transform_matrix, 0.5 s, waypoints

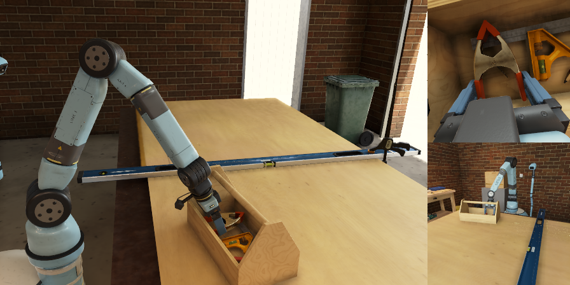R 704 -94 91, 35 7 -94, 20 -98 0, 92. Camera 448 -1123 787, 22 91 -35, 97 -22 2
matrix: 0.917 0.197 0.346 0.704 0.184 -0.980 0.072 -0.094 0.353 -0.003 -0.936 0.091; gripper: 0.092

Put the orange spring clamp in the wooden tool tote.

matrix: 0.917 0.197 0.347 0.703 0.184 -0.980 0.073 -0.094 0.354 -0.003 -0.935 0.083; gripper: 0.085
